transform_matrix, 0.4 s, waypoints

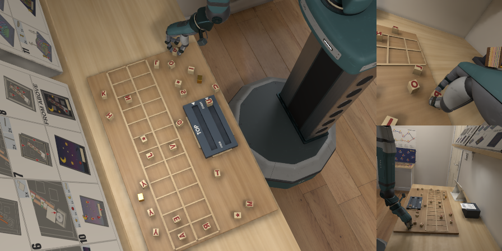R 474 -199 38, 17 16 -97, 69 -72 0, 4, tips 15 33 125, 15 61 125, 6 44 71. Base. Camera 753 526 1206, -17 -35 -92, -92 38 2
matrix: 0.701 0.694 0.167 0.474 0.675 -0.720 0.161 -0.199 0.232 0.000 -0.973 0.038; gripper: 0.004; thumb: 0.015 0.033 0.125; index: 0.015 0.061 0.125; middle: 0.006 0.044 0.071
base: 0.000 0.000 0.000

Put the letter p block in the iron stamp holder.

matrix: 0.763 0.407 0.502 0.475 0.343 -0.913 0.219 -0.198 0.548 0.005 -0.836 0.036; gripper: 0.000; thumb: 0.015 0.036 0.124; index: 0.015 0.059 0.125; middle: 0.006 0.044 0.072
